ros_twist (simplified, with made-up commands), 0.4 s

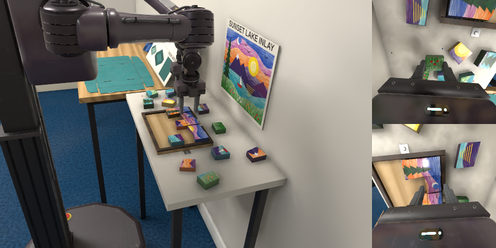R 466 36 856, 0 0 -100, 100 0 0, 49. L 506 219 858, 0 0 -100, -100 0 0, 43. Base. Camera 91 -945 1445, 30 79 -53, 94 -33 4

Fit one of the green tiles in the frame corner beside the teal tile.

right_twist: {linear: {x: 0.058, y: -0.124, z: 0.021}, angular: {x: 0.08, y: -0.02, z: -0.61}}
right_gripper: {position: 0.056}
left_twist: {linear: {x: -0.067, y: -0.122, z: 0.054}, angular: {x: 0.01, y: -0.01, z: -0.62}}
left_gripper: {position: 0.034}
cmd_vel: {linear: {x: 0.000, y: 0.000}, angular: {z: 0.000}}
